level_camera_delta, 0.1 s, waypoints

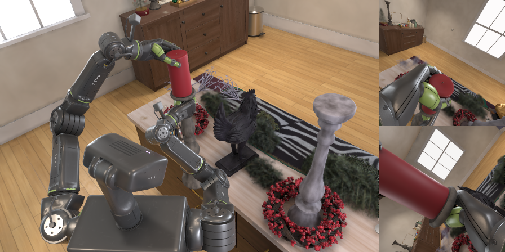R -88 629 938, -8 -8 99, 100 1 8, 0, tips 14 47 122, 20 52 126, 5 50 124, -12 47 121, -27 53 108. L -84 464 883, 81 57 -12, -12 -4 -99, 63, tips 15 -15 125, 20 -91 125, 4 -94 125, -13 -94 122, -27 -89 109. Camera 1110, -7 65 76, 99 10 0

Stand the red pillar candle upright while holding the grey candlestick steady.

R501499499499500500500t509525486i499478489m500493496l500500500 L500504499501500500486t503463489i501519500m501513499r500506500l499500500
